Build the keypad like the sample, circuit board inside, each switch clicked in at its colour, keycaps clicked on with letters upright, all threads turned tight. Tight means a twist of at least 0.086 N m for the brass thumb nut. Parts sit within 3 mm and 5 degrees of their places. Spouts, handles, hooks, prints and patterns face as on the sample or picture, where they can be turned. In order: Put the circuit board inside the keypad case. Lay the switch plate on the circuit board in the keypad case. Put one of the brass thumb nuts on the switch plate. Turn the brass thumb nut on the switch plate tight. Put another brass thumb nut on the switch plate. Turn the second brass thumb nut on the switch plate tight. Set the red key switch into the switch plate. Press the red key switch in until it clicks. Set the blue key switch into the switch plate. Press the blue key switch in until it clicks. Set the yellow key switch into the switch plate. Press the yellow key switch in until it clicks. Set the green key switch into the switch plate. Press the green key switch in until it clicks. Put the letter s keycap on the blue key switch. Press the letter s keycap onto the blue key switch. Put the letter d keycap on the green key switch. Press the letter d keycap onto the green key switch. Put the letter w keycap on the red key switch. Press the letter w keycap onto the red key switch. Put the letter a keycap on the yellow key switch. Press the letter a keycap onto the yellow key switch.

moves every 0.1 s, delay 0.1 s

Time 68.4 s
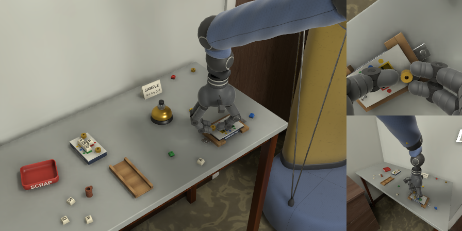C539 R531719506500600500401500486014t500481659i515517659m485517660e587572435

R500499502500466500500e502508499
R501499502500481500500
hold
R500499501500499500500
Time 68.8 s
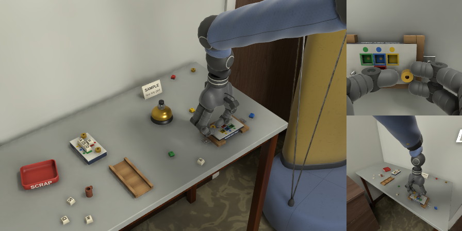C539 R531719506500600500419500441014t500481659i515517659m485517660e589575434

hold
hold
Rt500505500i500497501m500496500
R501499501500501500500i500496501m500495500
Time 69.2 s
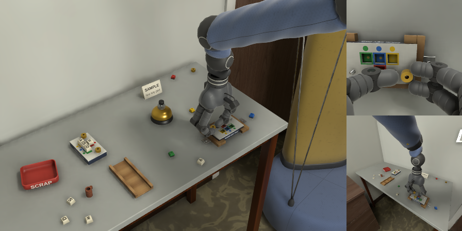C539 R531719506500600500420500440014t500481659i515517660m485517660e589576434

R501499501500503500500t500505500i500495500m500495500
R501498501499507500500t500499500i500498500m500495500
R501498500499522500500i500500499m500495500
R501499500500539500500m500495500
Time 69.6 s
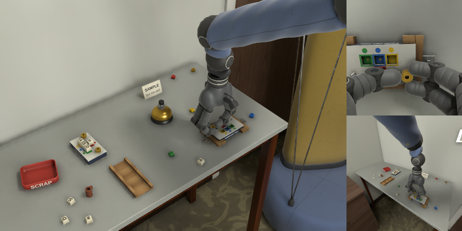C539 R531719506500600500415500448006t500484659i515515661m485512660e589575434

R501499500500546500500t500502499i500498499m500499499e493490502
R502498500500547500500t500504498i500497499m500499498
R501498499500547501500t500506497i500495498m500498497e492489503
R500498499500547501500
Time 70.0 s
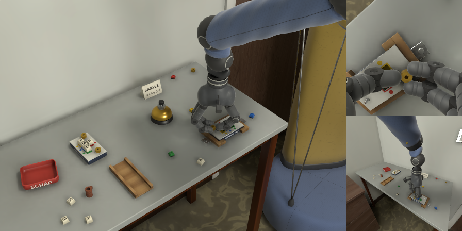C539 R531719506500600500401500513004t500485659i515513660m485510660e585571435

R500498500500548500500
R500498500500549500500m500498499e489489504
R499498500500549501500
R499498500500549501500e490488504
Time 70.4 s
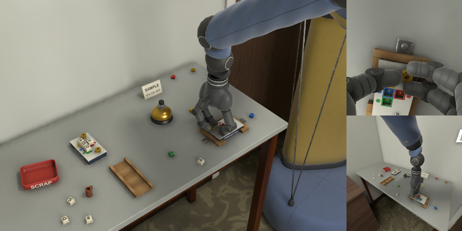C539 R531719505500600500434500575003t500486658i515512659m485509659e582566436

R499498500500549500500
R499498501500549500500
R499498501500549501500e489488505
R499498501500550501500
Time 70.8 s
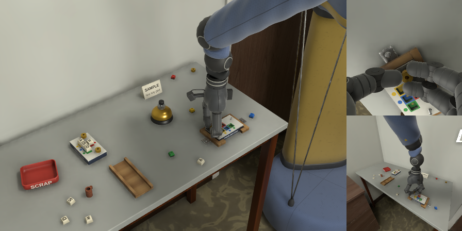C539 R530719505500600500501500600002t500486658i515512659m485509659e577560438

R500498502500550500500
R500498502500549500500e486489507
R500498502500549500500
R500498502500549500500
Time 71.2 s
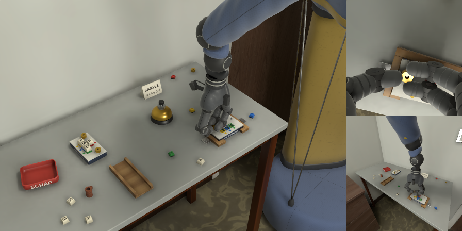C539 R529719505500600500568500573002t500486658i515512659m485509659e571554441

R500498502500550501500e487489507
R501498502500550501500
R501498502500549500500
R501498503500549500500e485490509
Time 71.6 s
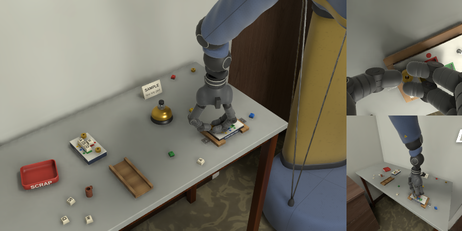C539 R529719506500600500600500508002t500486658i515512659m485509659e565549444

R501498502500550500500
R501498502500549500500
R502498502500549501500e487490509
R502497502500550501500
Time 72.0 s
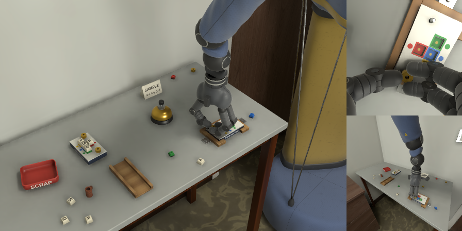C539 R529719506500600500580500439002t500486658i515512659m485509659e559545448

R502497502500550500500
R502498502500549500500
R502498501500549500500e485492511
R502498501500549500500
